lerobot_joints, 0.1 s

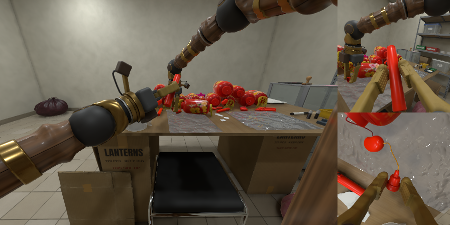R joints 114 40 18 56 138 57 109, 553 -530 62, 5 -8 -100, -88 46 -9, 22. L joints 52 -7 105 78 -20 -14 95, 383 -313 198, 1 -97 23, -91 9 41, 18. Torso joints 274. Head -46 18. Camera 152 -67 240, 66 -68 -32, -72 -70 1
{"right_j1.pos": 114.4, "right_j2.pos": 40.5, "right_j3.pos": 17.7, "right_j4.pos": 55.9, "right_j5.pos": 138.0, "right_j6.pos": 56.8, "right_j7.pos": 109.1, "right_grip.pos": 22, "left_j1.pos": 51.8, "left_j2.pos": -6.5, "left_j3.pos": 105.4, "left_j4.pos": 78.4, "left_j5.pos": -20.0, "left_j6.pos": -13.9, "left_j7.pos": 94.9, "left_grip.pos": 18, "t1.pos": 273.6, "pan.pos": -45.9, "tilt.pos": 17.8}

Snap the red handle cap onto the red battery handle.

{"right_j1.pos": 118.5, "right_j2.pos": 38.0, "right_j3.pos": 16.7, "right_j4.pos": 61.4, "right_j5.pos": 136.2, "right_j6.pos": 62.4, "right_j7.pos": 107.2, "right_grip.pos": 9, "left_j1.pos": 55.2, "left_j2.pos": -3.8, "left_j3.pos": 101.3, "left_j4.pos": 77.7, "left_j5.pos": -25.9, "left_j6.pos": -10.3, "left_j7.pos": 97.2, "left_grip.pos": 8, "t1.pos": 274.5, "pan.pos": -46.0, "tilt.pos": 17.8}
